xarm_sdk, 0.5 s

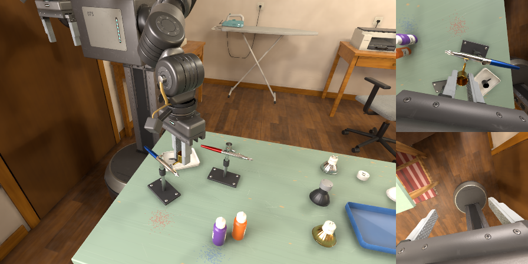R 383 49 1126, 0 0 -100, 0 -100 0, 110. L 581 607 940, 0 0 -100, -41 -91 0, 21. Camera 955 801 1292, -77 -32 -55, -39 92 2
right.set_servo_cartesian([383.1, 49.5, 1126.1, 180.0, 0.0, 0.0])
right.set_gripper_position(850)
left.set_servo_cartesian([581.4, 606.7, 940.3, -179.9, -0.1, -24.5])
left.set_gripper_position(161)

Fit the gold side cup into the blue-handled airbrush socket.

right.set_servo_cartesian([383.2, 49.4, 1126.1, 180.0, 0.0, 0.1])
left.set_servo_cartesian([584.3, 606.0, 940.9, -179.9, 0.0, -24.5])
left.set_gripper_position(0)
